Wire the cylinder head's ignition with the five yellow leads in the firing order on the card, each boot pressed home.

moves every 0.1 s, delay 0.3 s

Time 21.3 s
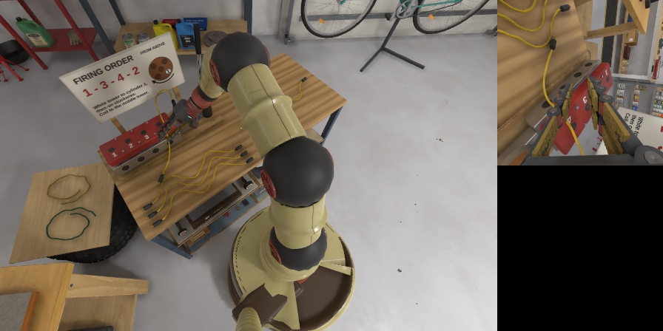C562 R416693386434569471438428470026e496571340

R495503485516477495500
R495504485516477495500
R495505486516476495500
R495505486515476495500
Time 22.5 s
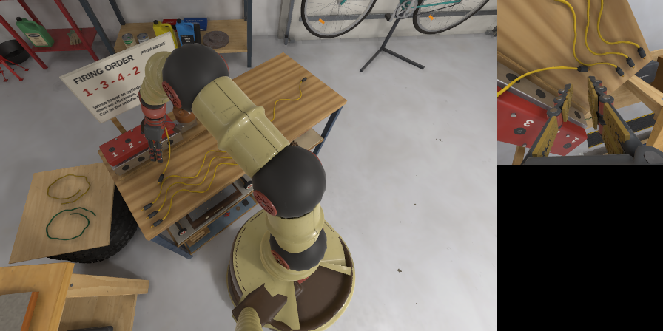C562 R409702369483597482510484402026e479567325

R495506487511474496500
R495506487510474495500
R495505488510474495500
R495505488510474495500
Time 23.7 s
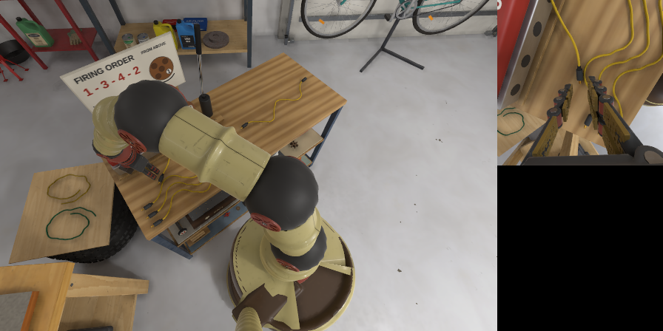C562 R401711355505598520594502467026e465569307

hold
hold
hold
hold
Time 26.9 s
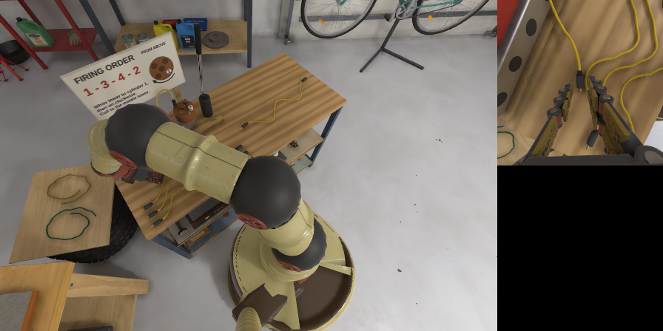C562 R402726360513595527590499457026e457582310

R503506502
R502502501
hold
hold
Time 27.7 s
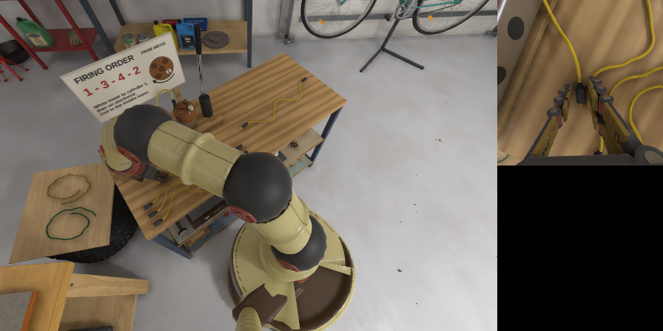C562 R403733362513596526590500457026e455586313

hold
hold
hold
hold
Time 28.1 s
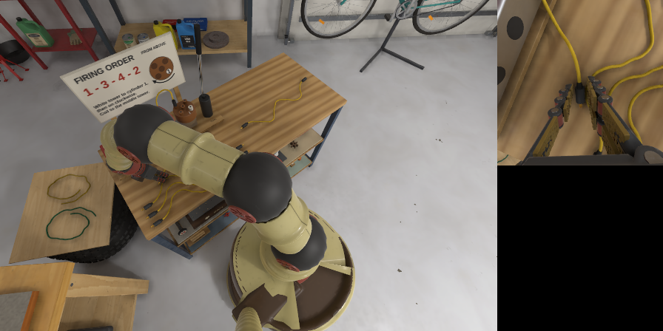C562 R403733362513596526590499457017e455586313

hold
hold
R501498500
R501495500
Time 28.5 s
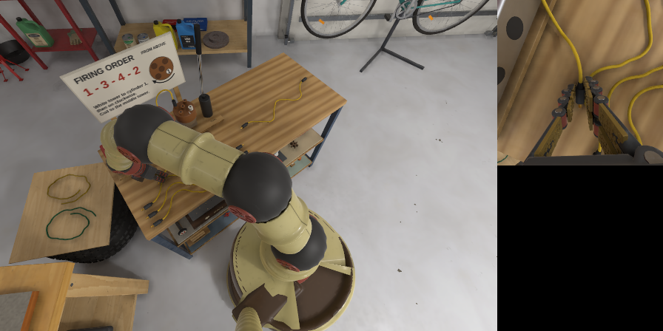C562 R403733362513596526591499458015e455586313

R501491500
R501486500
R501483500
R501484500
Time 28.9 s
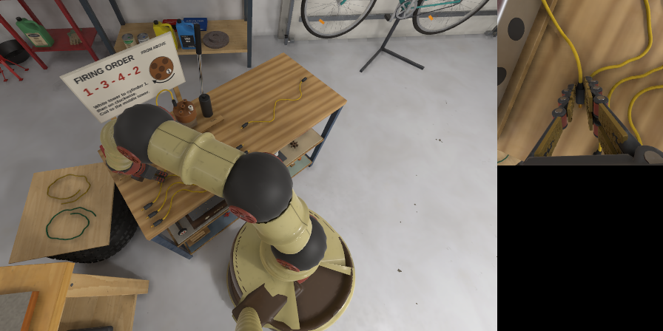C562 R404731362513596526591500458015e456585312

R501488500
R501493500
hold
hold
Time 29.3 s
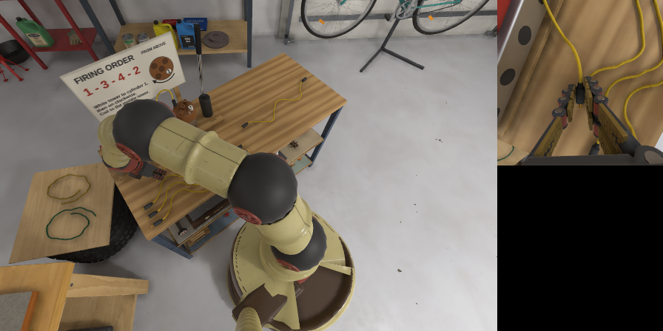C562 R403726362513596526591500457015e457581311

R502492503502499500500
R502485506504497498500
R503479509510493495500
R505476512516489491500
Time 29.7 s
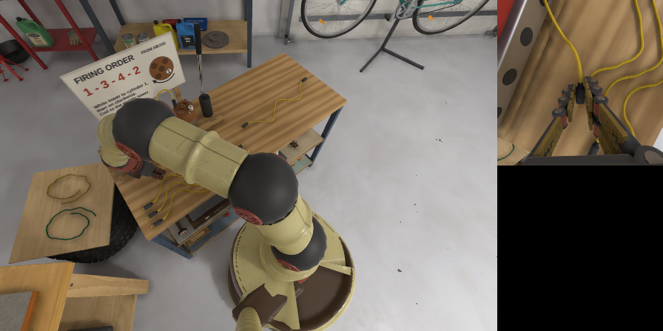C562 R404724363513595528591500459015e458581311

R504472515520487490500
R504471517522486490500
R505471520523485491500
R505472521523485492500
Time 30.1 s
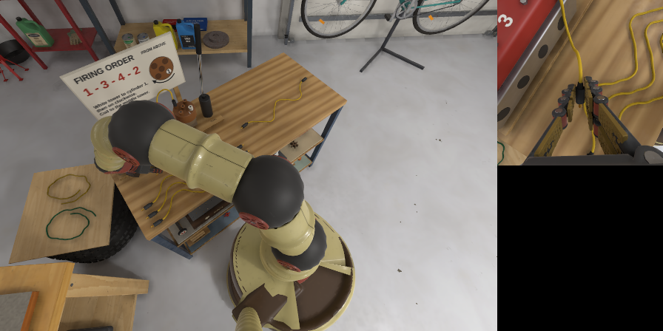C562 R405715368517586547596497471015e459578306

R505471523524485493500
R505472524524485494500
R505474527523484496500
R505475532523483498500
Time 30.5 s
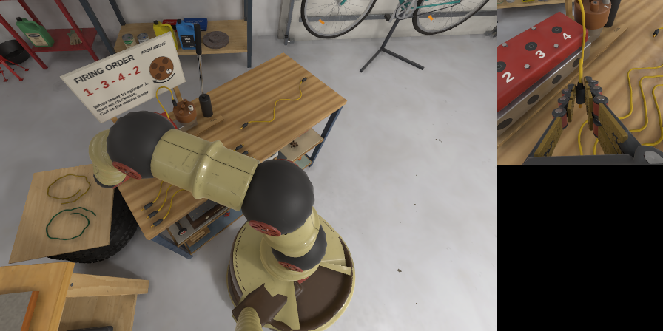C562 R406702379511561579599490494015e461578300

R503479537522481501500
R500483540521480503500
R495490541518479507500
R490497540515479510500
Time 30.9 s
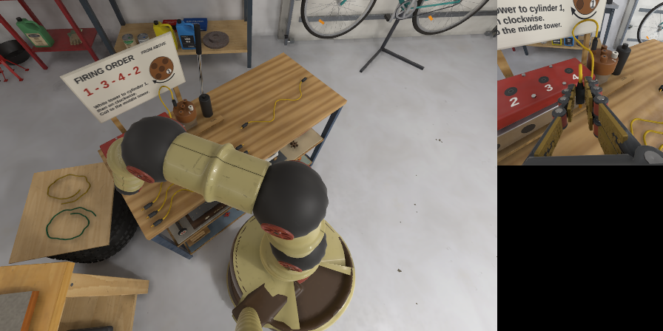C562 R407694391493536593598487513015e466582302

R489503535510481509500
R490506529506486507500
R493504520503492505500
R496502512
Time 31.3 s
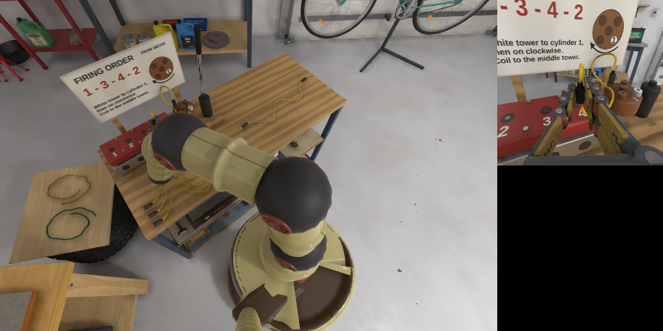C562 R402692407464514592592492538015e472592313

hold
Re501508500
R502498500
hold
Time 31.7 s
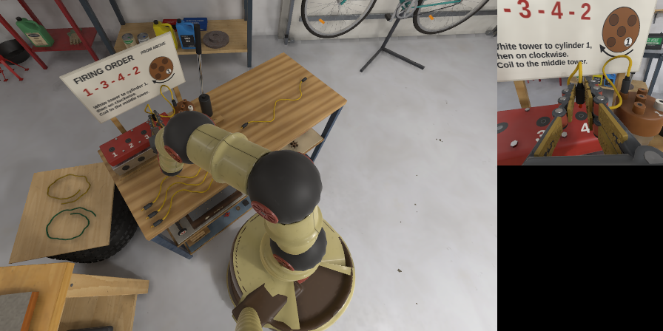C562 R400694413457510590590495544015e472597318

hold
hold
hold
hold
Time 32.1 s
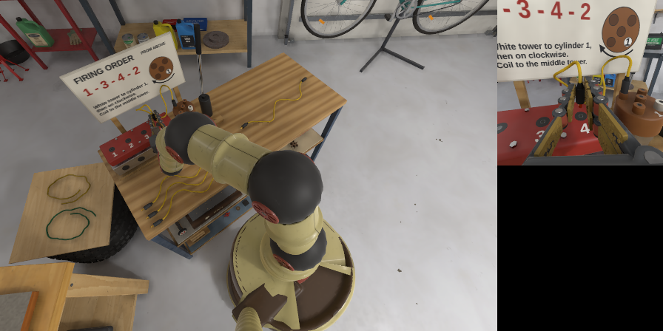C562 R400694414457510590590495544015e473597318

hold
hold
hold
hold
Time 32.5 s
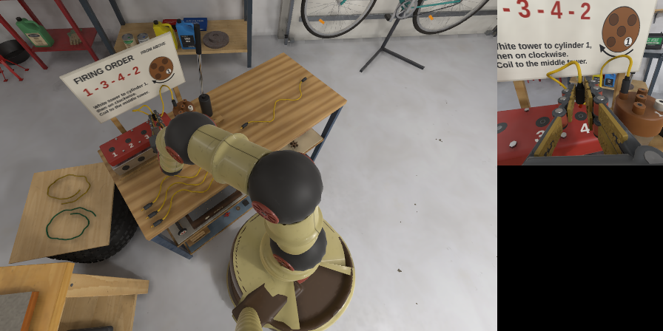C562 R400694414457510590590495544015e473597318

hold
R501502501
R501505502499500500500
R502508502498500500500
R502509501
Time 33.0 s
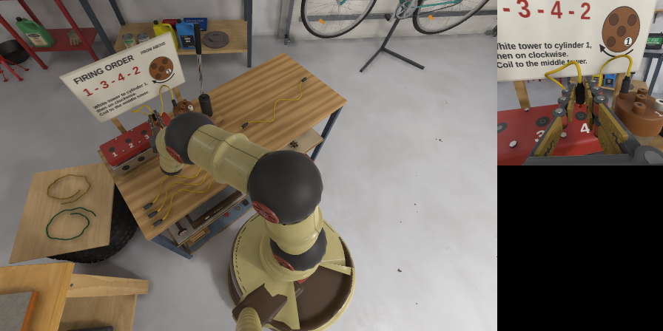C562 R400695414457510590590495544015e473598318

R502509500
R502507500
R502505500
R502503500
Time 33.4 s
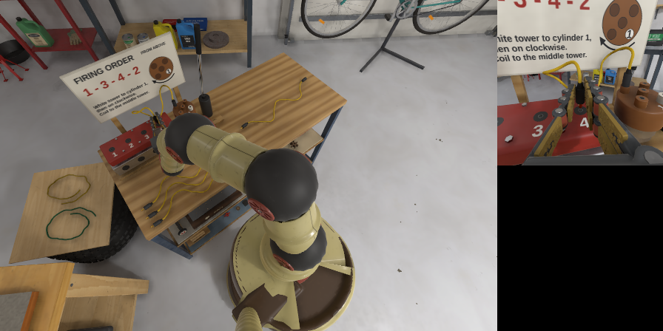C562 R400699414457511589590496544015e472601319

R502502500
hold
R502500499
R502500499499500500500
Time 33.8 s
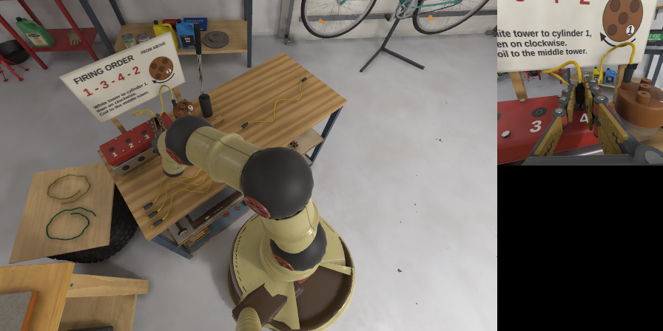C562 R400701415456511589590496544015e471603320

hold
R502503499
R502507499
R502511499
R502512499
R502513498
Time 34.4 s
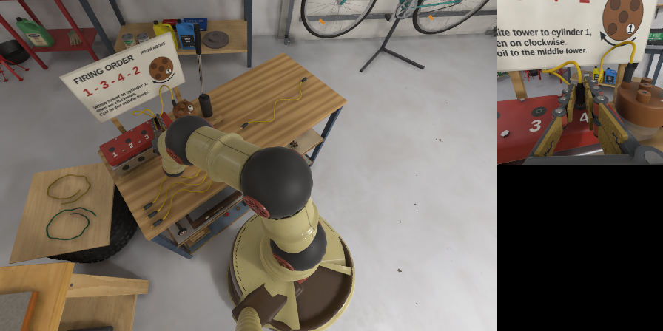C562 R400702415456511589590496544015e470604321

R503515498
R503512496
R504512495497500499500
R503507496
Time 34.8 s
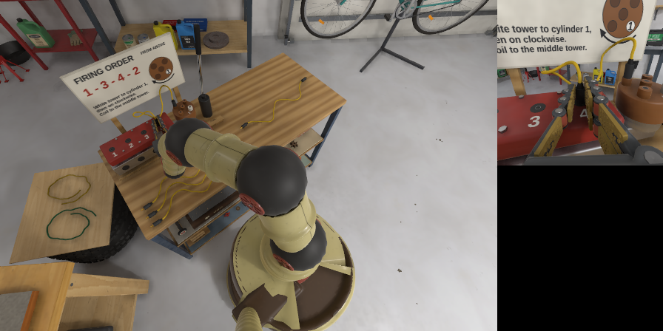C562 R399704415457509590590496544015e469607322

R503502497
R503499498
R503497498
R503496498
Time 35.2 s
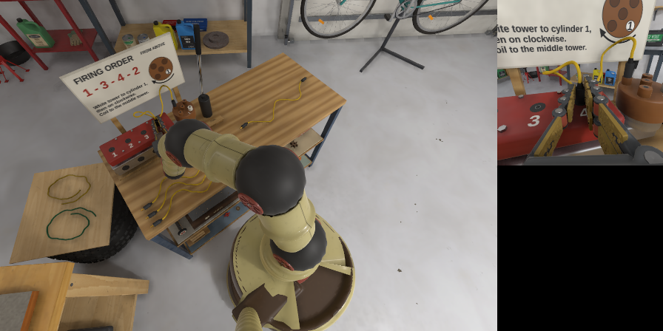C562 R399704415457510590590496544015e469606321

hold
hold
R503496497500500500511
hold
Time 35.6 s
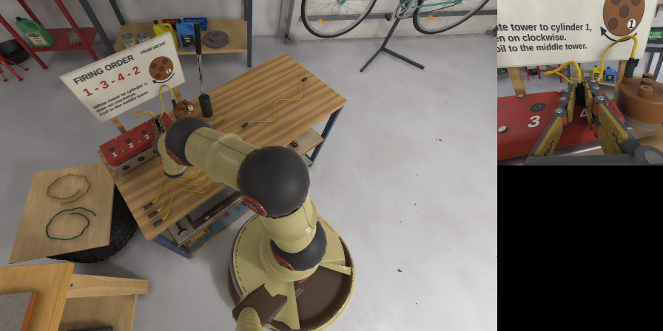C562 R400704414457511589590496544015e471604320

hold
hold
hold
R502497499
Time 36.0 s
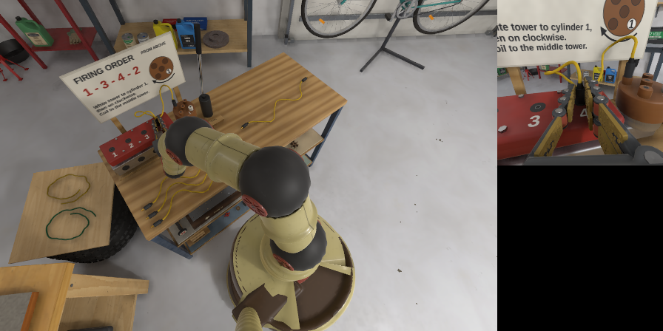C562 R400704414456511589590496544015e471604320

hold
hold
R502498497
R506495489e502498494
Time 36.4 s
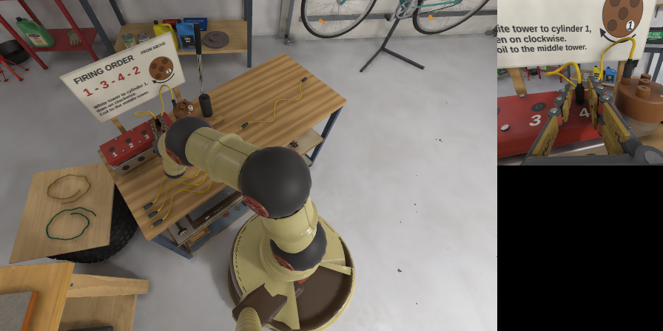C562 R400703414457511589590496544026e470604320

R509491477498504500500
R510488463494510499500
R507487454490516499500
R503488449487520501500
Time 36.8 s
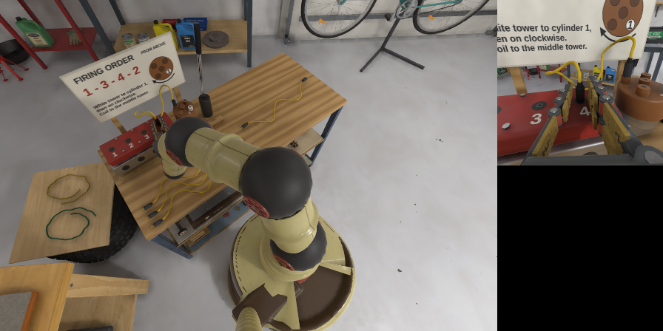C562 R402702409458513590591496542026e471601316

R498490449485522504500
R495493451483521505500
R494495454482520507500
R494498456481518508500
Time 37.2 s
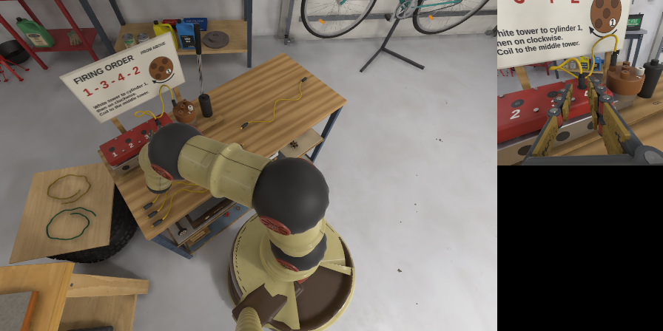C562 R403698392479526594598502521026e466589302

R494501459480517508500
R494503461479516509500
R494506463478515509500
R495507465477515509500
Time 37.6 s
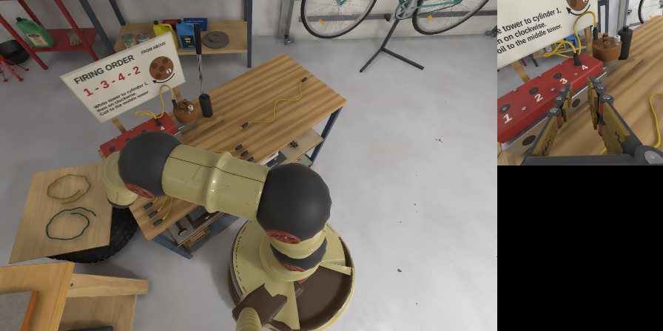C562 R401697373500549587599514492026e463579293

R495509466477514509500
R495510466477514508500
R495510467477514508500
R494510468477514509500
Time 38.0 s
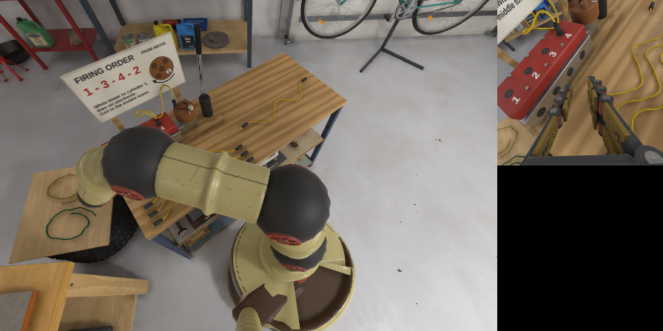C562 R398700355510576564590520462026e463573292

R494510468477513509500
R495510468477513509500
R495509469478513508500
R495508472480513508500
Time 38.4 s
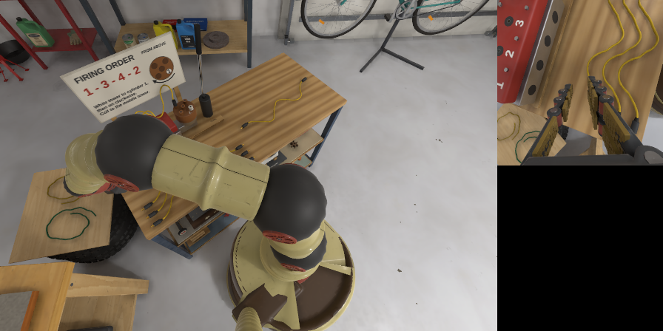C562 R395706341509594534578514439026e463569294

R496507477484510507500
R498504485489507505500
R499501492493504502500
R500499497
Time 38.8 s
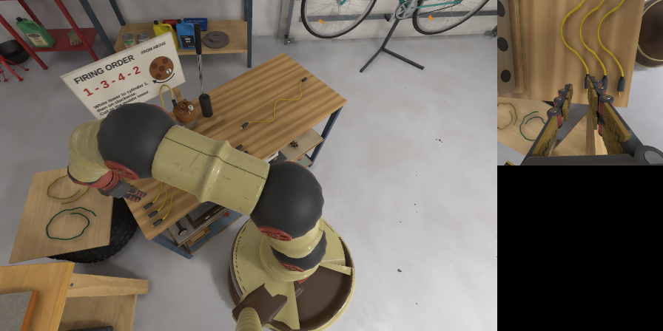C562 R393710330503600509565505424026e464569298

hold
Re500505500
hold
hold
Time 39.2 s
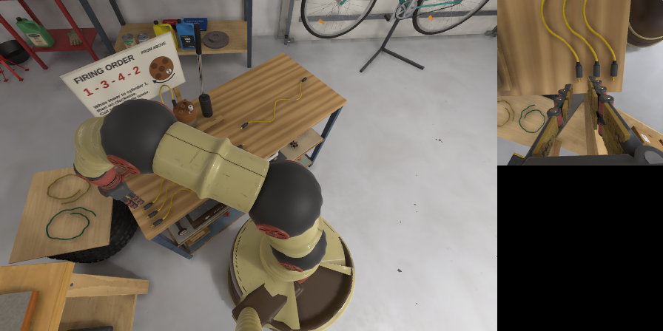C562 R392711327501600500561500421026e464569299

hold
R503505502500500501500
R505514504499499501500
R508526506499498501500
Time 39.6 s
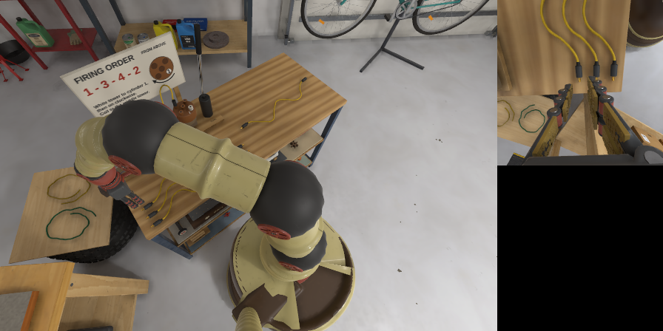C562 R392711327501600500561500421026e464570299

R509534508499498502500
R508535506499498502500
R505529504
R503521502500499501500
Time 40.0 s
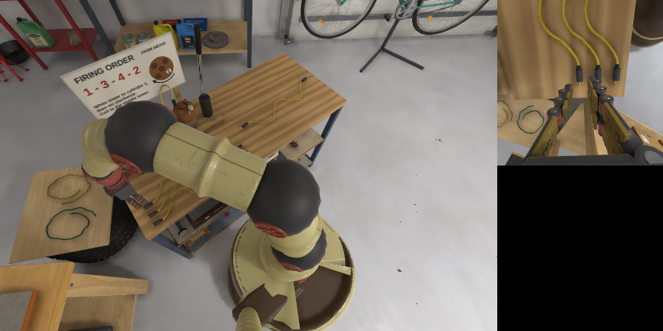C562 R394719329499600499563499422026e461575303

R502516500
R501510500
R502506499
R502502500
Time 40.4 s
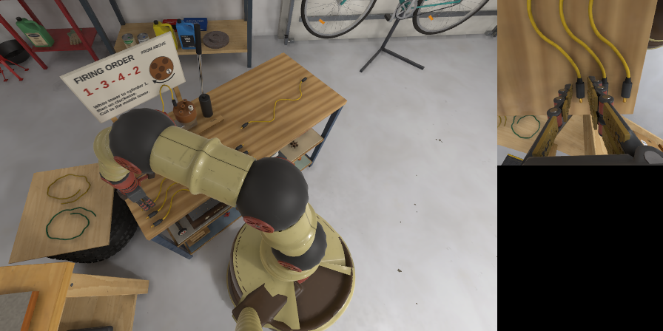C562 R396733330498600498564499423026e458582305

hold
R501498500
R501498499500500500474
hold
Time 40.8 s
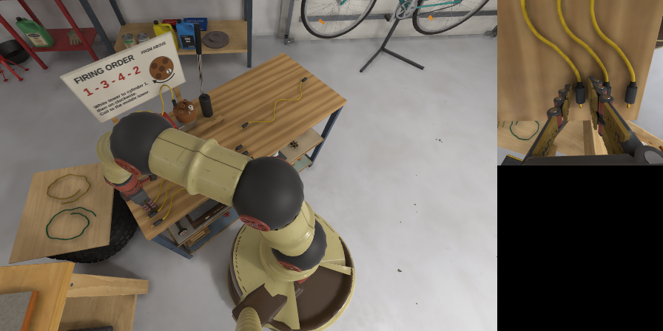C562 R396735330498600498564500423026e458583305

hold
R501498500
hold
hold
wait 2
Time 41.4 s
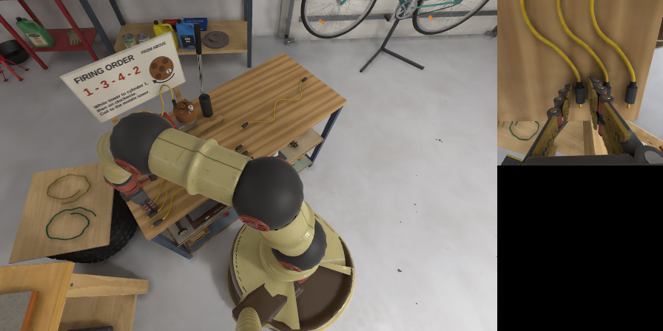C562 R396735330498600498564500423022e457583305

hold
hold
hold
R501494500
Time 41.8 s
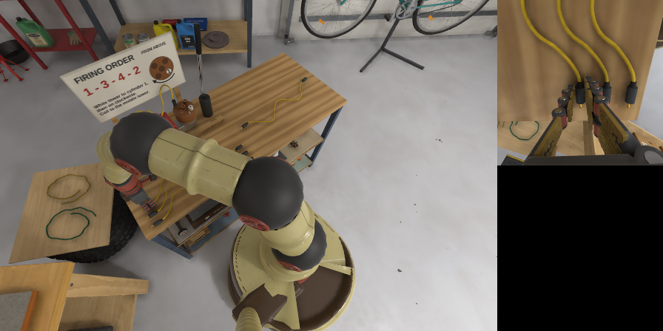C562 R396735330498600498564500423015e457583305

R501490500
R502485500
R502483500
R501484500
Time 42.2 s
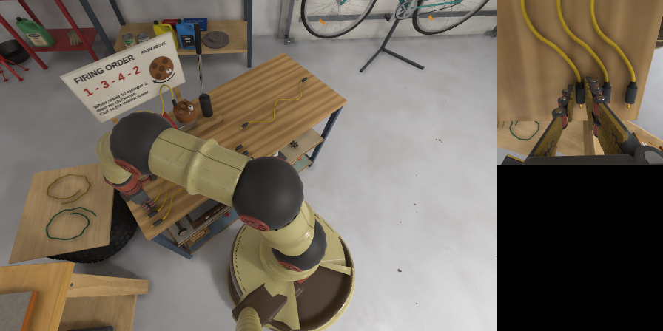C562 R396733330498600498564500423015e458582305

R501489500
R500493500
hold
hold
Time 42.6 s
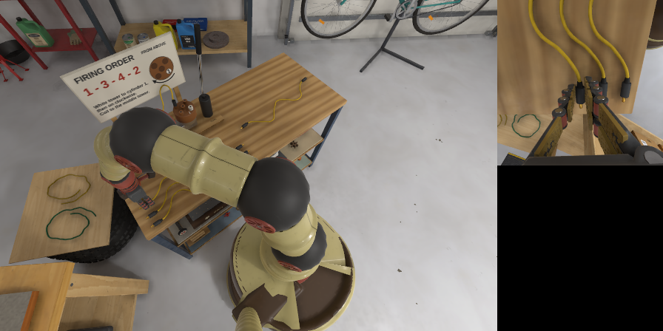C562 R396728330498600498564500423015e460578304

hold
R501493503502499500500
R500486507504496499500
R499481510508491497500
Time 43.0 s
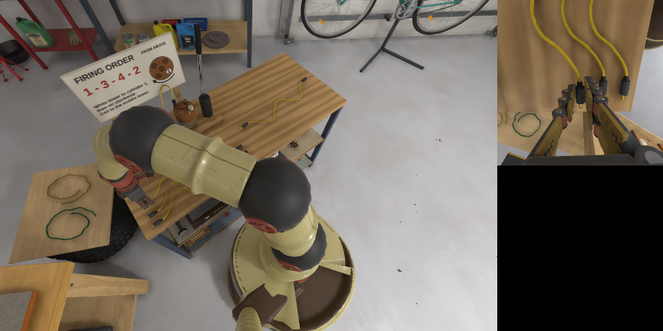C562 R396727330498600498564500423015e460578304

R498479513513486494500
R497477516517484492500
R496476517519483491500
R497476518521483491500
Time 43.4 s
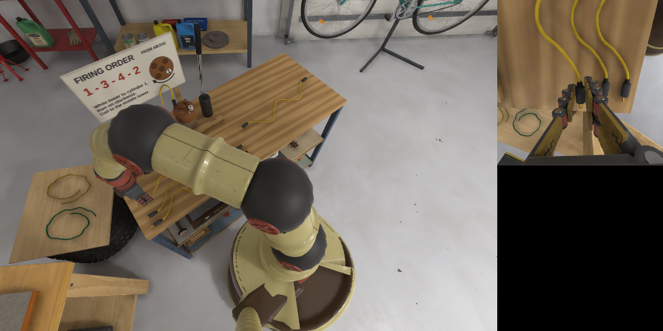C562 R395721335502600509574505432015e460575301

R497476519522484491500
R496477519522484492500
R496478520522484492500
R496479521523485493500
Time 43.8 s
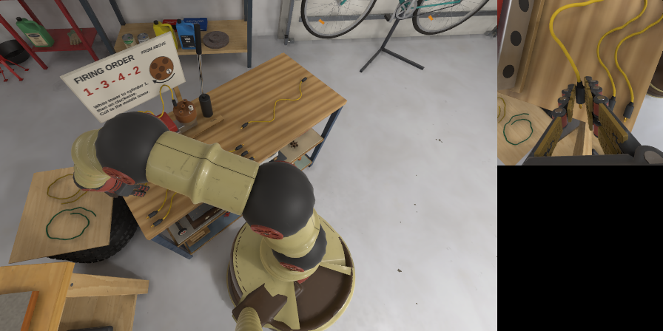C562 R394713342509594534587509452015e459574295

R495480522524485494500
R494480523524485494500
R494481524523485495500
R494482525523484496500
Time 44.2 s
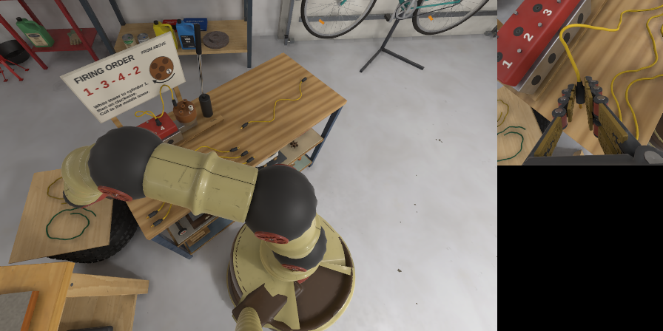C562 R391704351507577564597510477015e458576290

R493483527523483496500
R492485528523482498500
R490487530522482499500
R488489532521481501500
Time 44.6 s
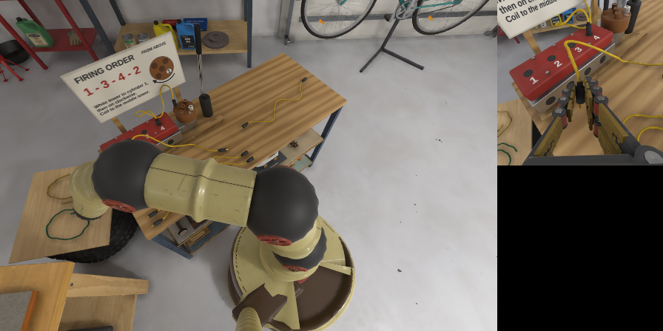C562 R387696363493548587600505506015e458581289

R486491533519479503500
R484496533517477505500
R483499531515477507500
R483503528511482507500
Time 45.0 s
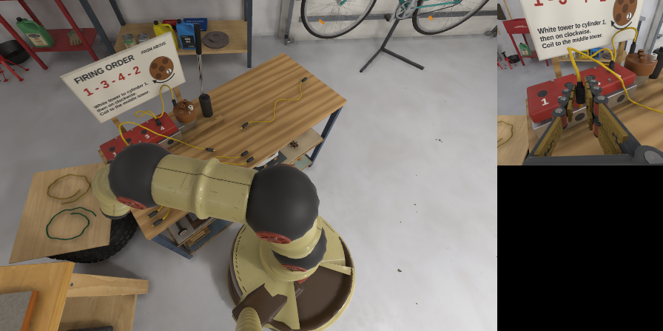C562 R381692377468521592594499533015e460590296

R485505524507487505500
R489504517503493503500
R494502510
R499500504500499500500
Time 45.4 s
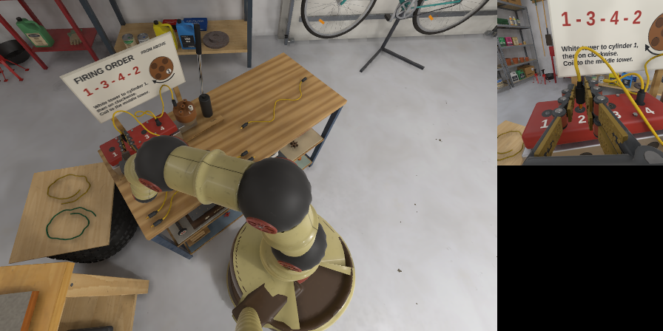C562 R374693387445504584584499555015e461602307

R501498501
hold
Re504510499
hold
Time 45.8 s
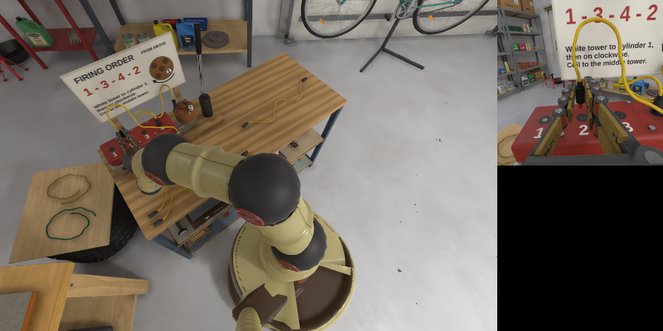C562 R371695391441502581581500559015e461604309

hold
R502502500
R502505501
R502508501
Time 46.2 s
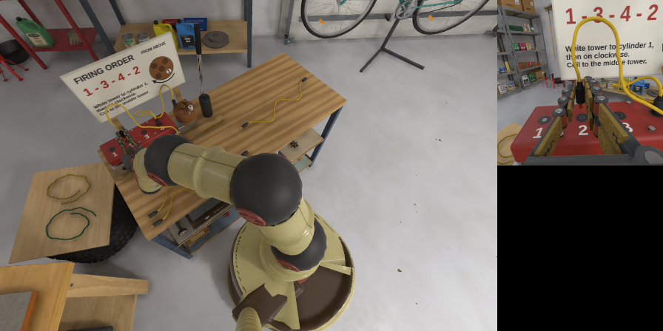C562 R371695392441502581581500559015e462604309

R502509501
R502509500
R502506500
R502505500
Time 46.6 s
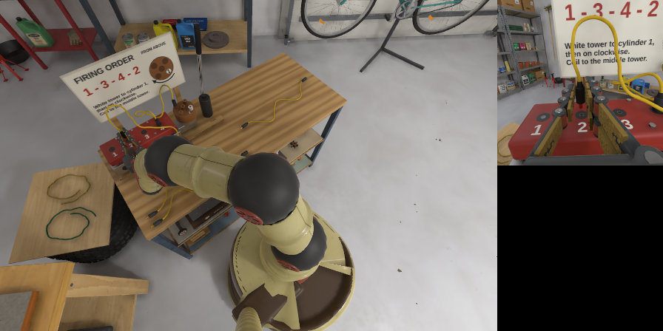C562 R371698392441502581581500559015e461608310

R501503500
R501502500
hold
R502500499
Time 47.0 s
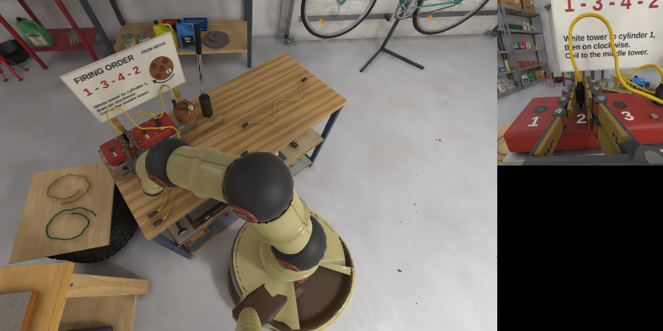C562 R371701392441502581581500559015e460610311

hold
R502500499e501507500
R502503499
R502507499
R502511499
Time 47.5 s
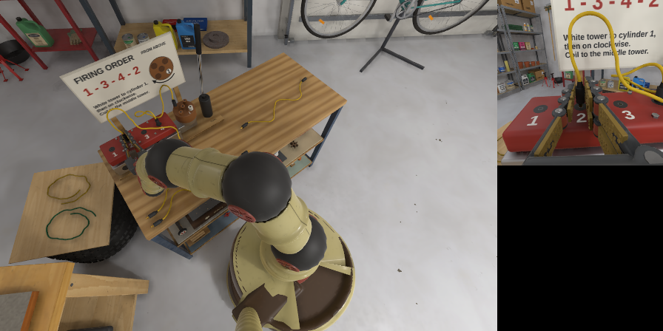C562 R371702392441501581581500559015e460611310

R502512499
R502513499
R503515498
R504512497
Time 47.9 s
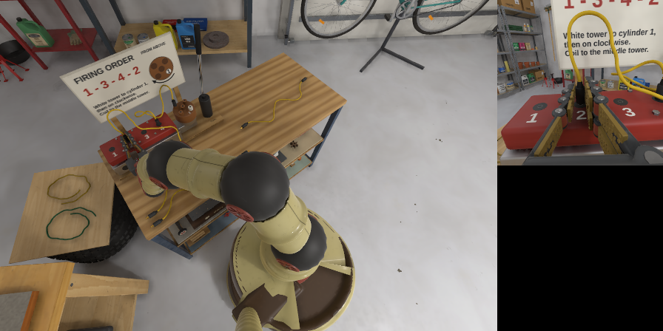C562 R371703393442500581581500558015e458614311

R505511496
R504507497
R503501498
R503498498
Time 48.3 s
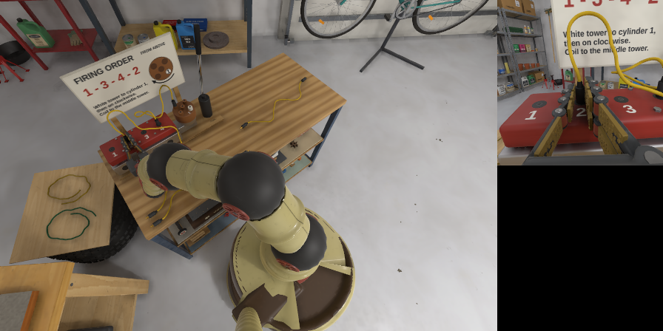C562 R370704393442499581581500558015e458615312

R503496498
hold
hold
R503496498500500500511
